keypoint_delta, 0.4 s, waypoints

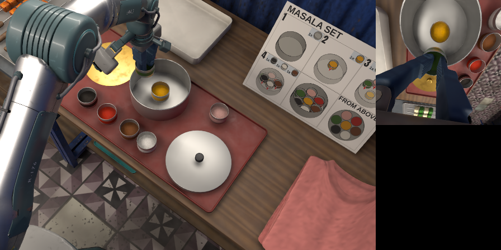R -67 927 668, 0 100 0, -63 0 -78, 12. Base. Camera 1050, 6 89 46, 100 -7 0

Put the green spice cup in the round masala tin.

R500549500502499503496499496 B500500500
